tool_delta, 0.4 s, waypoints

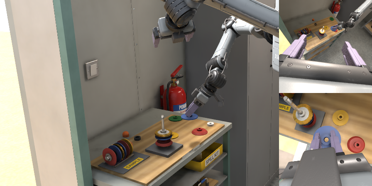R 186 666 1746, -62 77 12, 20 0 98, 27. L 86 222 1244, -8 54 84, 99 -9 14, 94. Base. Camera 835, -2 30 95, 100 7 0

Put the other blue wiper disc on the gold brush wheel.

R579457498508499489473 L500500500 B500500500
